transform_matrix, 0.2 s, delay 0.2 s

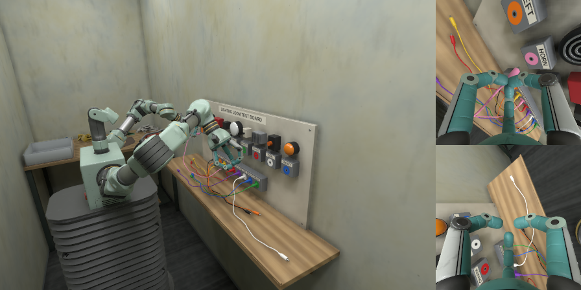R 444 -476 284, 30 -51 -81, -41 70 -59, 22, tips 0 -19 133, 16 9 133, -16 10 132. L 550 140 245, 71 6 -70, 70 6 71, 1, tips 0 7 130, 8 -4 133, -9 -3 133. Base. Camera 4 -1182 640, 44 84 -31, 88 -48 -4
right matrix: -0.862 -0.409 0.298 0.444 -0.506 0.698 -0.506 -0.476 -0.001 -0.588 -0.809 0.284; gripper: 0.022; thumb: 0.000 -0.019 0.133; index: 0.016 0.009 0.133; middle: -0.016 0.010 0.132
left matrix: -0.083 0.700 0.710 0.550 0.997 0.058 0.060 0.140 0.001 0.712 -0.702 0.245; gripper: 0.001; thumb: 0.000 0.007 0.130; index: 0.008 -0.004 0.133; middle: -0.009 -0.003 0.133
base: 0.000 0.000 0.000

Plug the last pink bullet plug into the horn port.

right matrix: -0.862 -0.409 0.298 0.444 -0.506 0.698 -0.507 -0.476 0.000 -0.588 -0.809 0.284; index: 0.017 0.010 0.132; middle: -0.017 0.010 0.132
left matrix: 0.000 0.694 0.720 0.578 1.000 -0.002 0.002 0.138 0.003 0.720 -0.694 0.247; gripper: 0.000; thumb: 0.000 0.003 0.128; index: -0.004 0.002 0.124; middle: 0.003 0.002 0.124
base: 0.000 0.000 0.001
